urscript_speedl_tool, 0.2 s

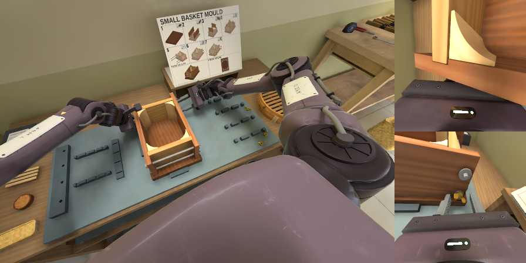R -88 566 539, -89 41 -19, -33 -28 90, 46. L -301 568 446, 4 84 55, 35 50 -79, 16. Base. Head -35 56. Camera 638, 0 83 56, 100 0 0

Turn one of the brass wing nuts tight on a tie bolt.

speedl(in_tool([0.003, -0.002, 0.002, 0.03, -0.01, -1.13]), a=5) # right
rq_move(204) # right
speedl(in_tool([0.000, 0.000, 0.000, 0.00, 0.00, 0.00]), a=5) # left
rq_move(255) # left
set_base([0.000, 0.000, 0.00])
set_head([0.00, 0.00])
